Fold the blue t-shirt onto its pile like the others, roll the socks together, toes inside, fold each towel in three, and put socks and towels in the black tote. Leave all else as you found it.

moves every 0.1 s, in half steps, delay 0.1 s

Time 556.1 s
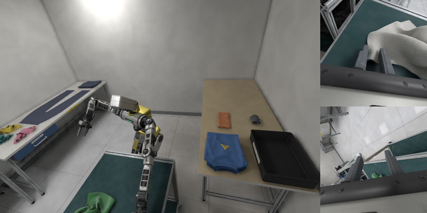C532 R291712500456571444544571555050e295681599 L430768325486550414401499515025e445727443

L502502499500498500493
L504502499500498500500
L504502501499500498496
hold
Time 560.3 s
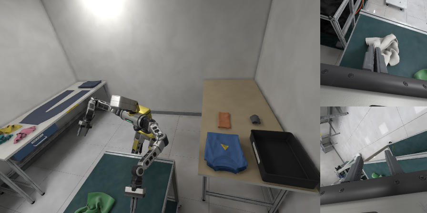C532 R291712499456571444544571555050e295682599 L429726344484560421402500521004e475699448

L499442530504502501500
L501442529504502501500
L501442529504504499500
L501442529504504499500
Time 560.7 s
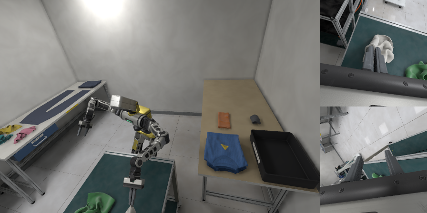C532 R291712499456571444544571555050e295681599 L429714350483562423402500522004e478695450

L499442530504502499500
L499442530504502499500
L497442532504504499500
L499442538504504499500
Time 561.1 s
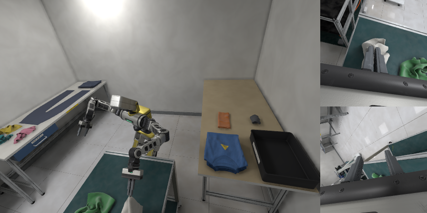C532 R291712499456571444544571555050e295681599 L429701357482564426403500524004e479691452

L498442540504504499500
L498442540504506499500
L498444540504506499500e502474512
L498444540502506499500e502472512
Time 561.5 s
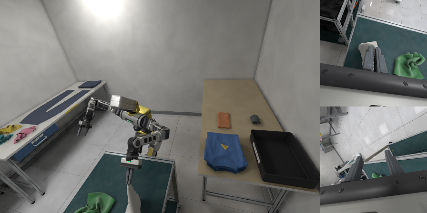C532 R291712499456571444544571555050e295681599 L428689365480566428404500527004e479687454

L498442540502504499500
L498442540504504499500
L498442540504506499500
L496442541504506499500
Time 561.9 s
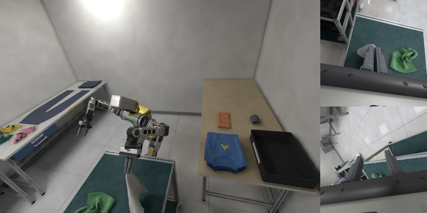C532 R291712499456571444544571555050e295681599 L428677374478568430405500530004e479682457

L498442540504504499500
L496444541502504499500
L490454543502506499500
L484462545502506499500
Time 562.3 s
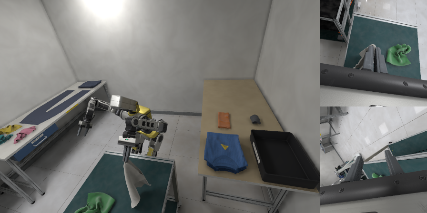C532 R291712499456571444544571555050e295681599 L427664383476569432406500534004e477676459

L481466546502506499500
L481468546502508499500
L481468546502508499500
L481468546502506499500
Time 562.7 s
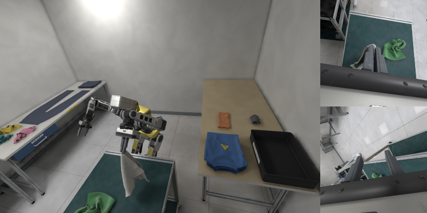C532 R291712499456571444544571555050e295681599 L423657393473570434408500538004e475672461

L481468546502506499500
L481466546502508499500
L482466545502508499500e491474519
L481468546502508499500e489474520
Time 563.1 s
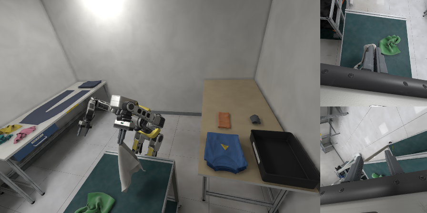C532 R291712499456571444544571555050e295681599 L419650403470571437410500543004e473667463

L481468546502506499500
L481470541502506499500
L489480526500504500500
hold
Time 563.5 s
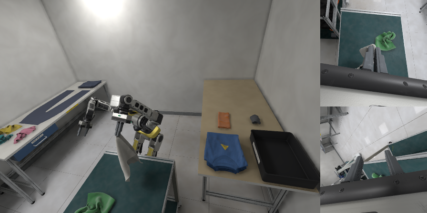C532 R291712499456571444544571555050e295681599 L415643412468572439411500546004e470662467

hold
hold
hold
hold
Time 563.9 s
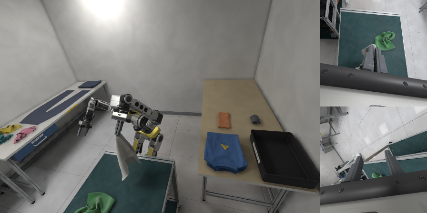C532 R291712499456571444544571555050e295681599 L415643412468572438411500546004e470662468

hold
hold
hold
hold
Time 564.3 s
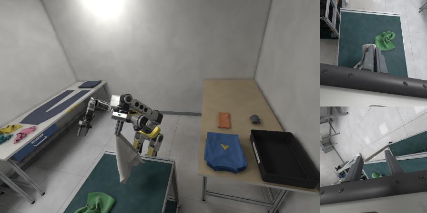C532 R291712499456571444544571555050e295681599 L415643412468572438411500546004e470662468

hold
hold
hold
hold
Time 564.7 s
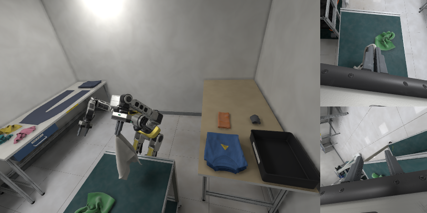C532 R291712499456571444544571555050e295681599 L415643412468572438411500546004e470662468

hold
hold
hold
hold
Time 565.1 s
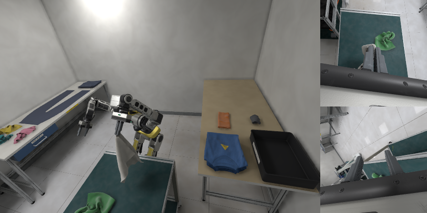C532 R291712499456571444544571555050e295681599 L415643412468572438411500546004e470662468

hold
hold
hold
hold
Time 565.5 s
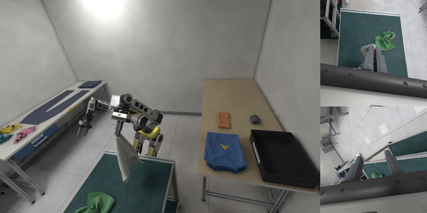C532 R291712499456571444544571555050e295681599 L415643412468572438411500546004e470662468

hold
hold
hold
hold
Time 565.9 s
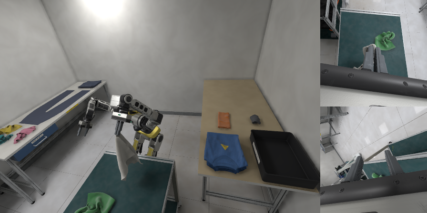C532 R291712499456571444544571555050e295681599 L415643412468572438411500546004e470662468

hold
hold
hold
hold
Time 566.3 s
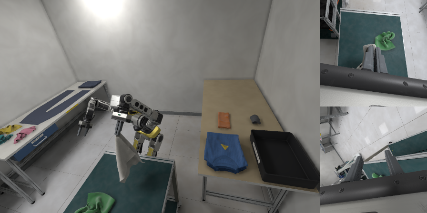C532 R291712499456571444544571555050e295681599 L415643412468572438411500546004e470662468

hold
hold
hold
hold
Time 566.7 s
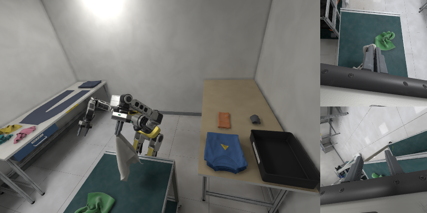C532 R291712499456571444544571555050e295681599 L415643412468572438411500546004e470662468

hold
hold
hold
hold
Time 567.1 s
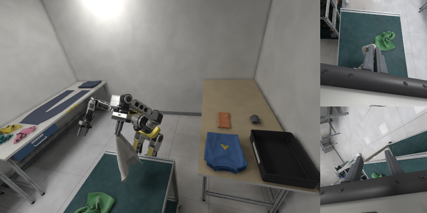C532 R291712499456571444544571555050e295681599 L415643412468572438411500546004e470662468

hold
hold
hold
hold
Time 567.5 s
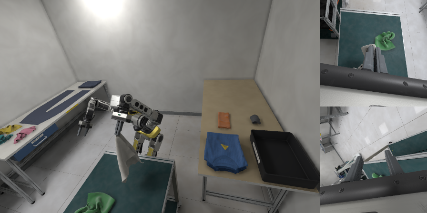C532 R291712499456571444544571555050e295681599 L415643412468572438411500546004e470662468

hold
hold
hold
hold
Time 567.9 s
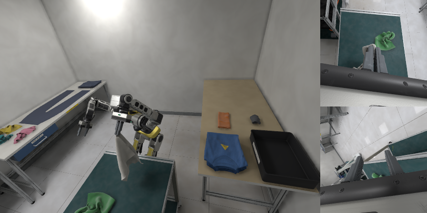C532 R291712499456571444544571555050e295681599 L415643412468572438411500546004e470662468

hold
hold
hold
hold
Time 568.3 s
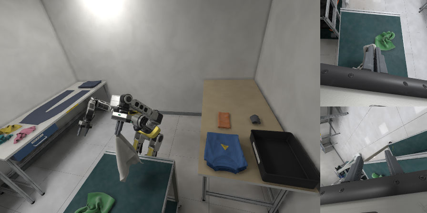C532 R291712499456571444544571555050e295681599 L415643412468572438411500546004e470662468

hold
hold
hold
hold
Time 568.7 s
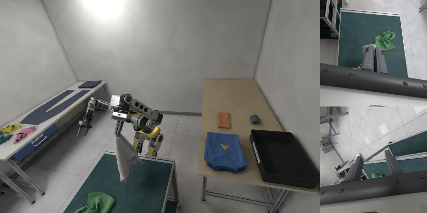C532 R291712499456571444544571555050e295681599 L415643412468572438411500546004e470662468

hold
hold
hold
hold
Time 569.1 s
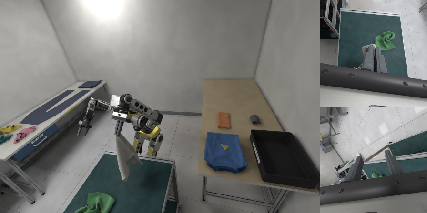C532 R291712499456571444544571555050e295681599 L415643412468572438411500546004e470662468

hold
hold
hold
hold
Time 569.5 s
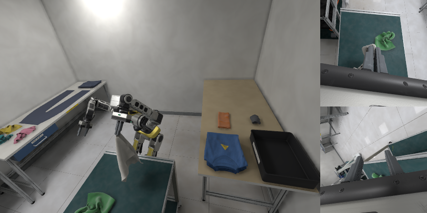C532 R291712499456571444544571555050e295681599 L415643412468572438411500546004e470662468

hold
hold
hold
hold
hold
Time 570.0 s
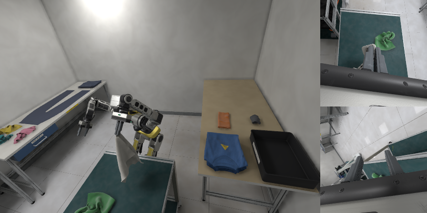C532 R291712499456571444544571555050e295681599 L415643412468572438411500546004e470662468

hold
hold
hold
hold
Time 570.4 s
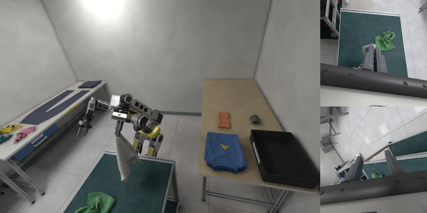C532 R291712499456571444544571555050e295681599 L415643412468572438411500546004e470662468

hold
hold
hold
hold
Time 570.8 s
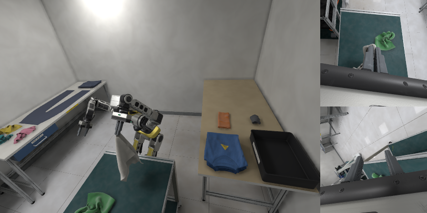C532 R291712499456571444544571555050e295681599 L415643412468572438411500546004e470662468

hold
hold
hold
hold
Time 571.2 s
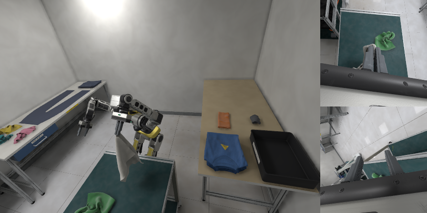C532 R291712499456571444544571555050e295681599 L415643412468572438411500546004e470662468

hold
hold
hold
hold
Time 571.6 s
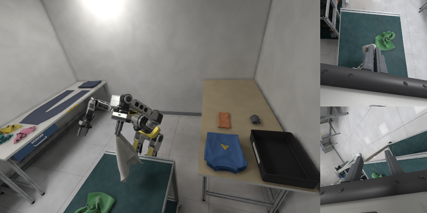C532 R291712499456571444544571555050e295681599 L415643412468572438411500546004e470662468

hold
hold
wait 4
B500500502
B500500510
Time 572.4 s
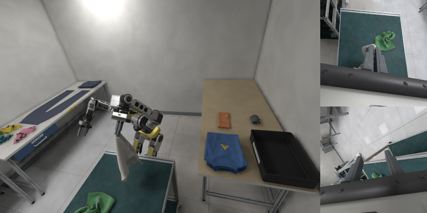C532 R291712499456571444544571555050e295681599 L415643412468572438411500546004e470662468

B500500522
B500500535
R501500498 L502500501 B500500547
L502500501 B500500557
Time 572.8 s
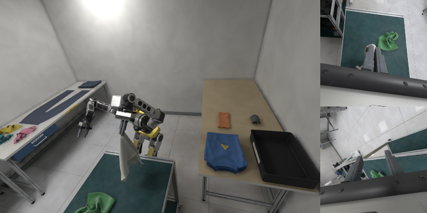C532 R295712492460571442540571558050e293681592 L424643413472572437409500541004e475662471

B500500565
R502500499 L502500499 B500500571
L502500499500498500500 B500500575
B500500577
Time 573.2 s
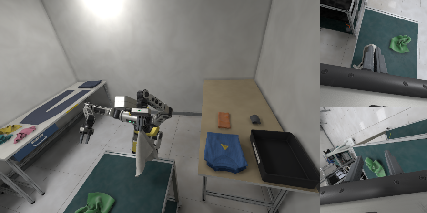C532 R310712471471571435529571565050e289681568 L451643418484572432403500524004e491662485

B500500575
B500500572
B500500566
B500500558
